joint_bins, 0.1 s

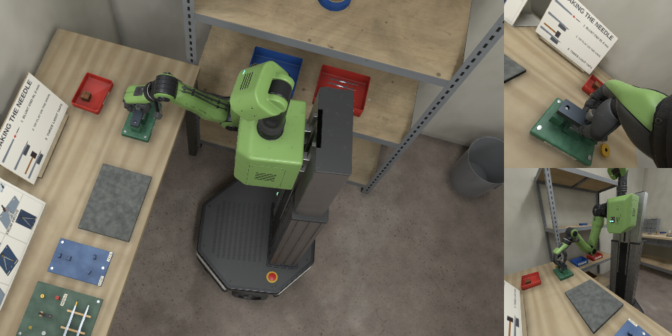R joints 8 9 129 -101 10, 467 -211 86, 0 -5 -100, 99 -16 1, 24, tips 15 26 124, 24 65 125, 6 65 125, -11 43 56. Torso joints 679. Base. Camera 130 606 1774, -3 -36 -93, -99 -9 7

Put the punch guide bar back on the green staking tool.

127 128 127 130 128 25 128 128 128 128 128 128 128 128 128 128 128 128 128 128 128 128
